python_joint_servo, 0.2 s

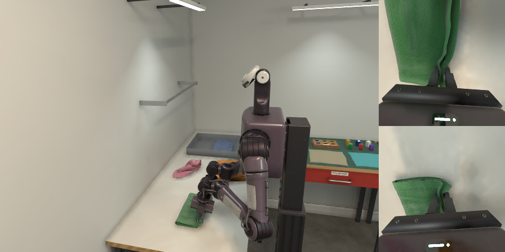R joints -6 23 -52 118 57 -92 -90, 326 -93 819, 17 0 -99, -99 3 -17, 15. L joints -8 21 -48 118 48 -91 -88, 330 91 819, 16 -1 -99, -99 2 -16, 15. Torso joints 780. Base. Camera 52 1254 1713, 25 -92 -31, -97 -25 -4
right.servo_j([-0.098, 0.393, -0.905, 2.060, 0.998, -1.601, -1.579])
right.gripper.move(0.015)
left.servo_j([-0.142, 0.368, -0.835, 2.063, 0.843, -1.588, -1.544])
left.gripper.move(0.015)
torso.move(0.780)
base.move(0.000, 0.000, 0.000)

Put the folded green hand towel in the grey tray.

right.servo_j([-0.094, 0.387, -0.899, 2.049, 0.993, -1.603, -1.583])
right.gripper.move(0.010)
left.servo_j([-0.147, 0.353, -0.816, 2.052, 0.838, -1.587, -1.560])
left.gripper.move(0.011)
